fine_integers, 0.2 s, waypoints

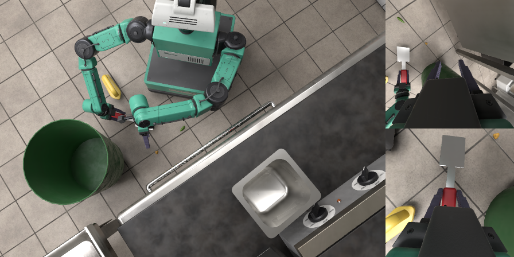R 384 -309 64, 0 48 -88, 100 -1 -1, 35. L 511 -87 442, 46 10 -88, 83 29 47, 45. Camera 610 134 1817, -13 -3 -99, -19 98 0
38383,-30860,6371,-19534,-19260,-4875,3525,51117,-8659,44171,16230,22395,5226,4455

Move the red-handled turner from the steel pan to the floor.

38871,-31651,2459,-18965,-18578,-5819,2524,51126,-8592,44170,16313,22342,5276,4455
